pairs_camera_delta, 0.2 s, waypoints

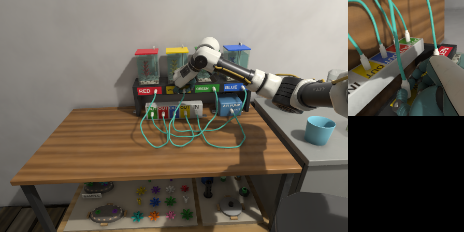R 47 -110 917, 9 38 92, -93 37 -6, 0, tips 26 42 104, 18 61 107, 7 45 63, -10 43 56, -22 41 51. Base. Camera 466, -4 -88 -48

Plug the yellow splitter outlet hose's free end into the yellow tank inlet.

position x=+1 y=-1 z=+1 rotation rx=+0.1 ry=+0.5 rz=+0.1 thumb thumb_x=-4 thumb_y=+20 thumb_z=-17 index index_x=+7 index_y=-29 index_z=-19 middle middle_x=+0 middle_y=+0 middle_z=+0 ring ring_x=-1 ring_y=+0 ring_z=+0 little little_x=+0 little_y=+1 little_z=-1 | base forward=+0 left=+0 turn_left=+0.0
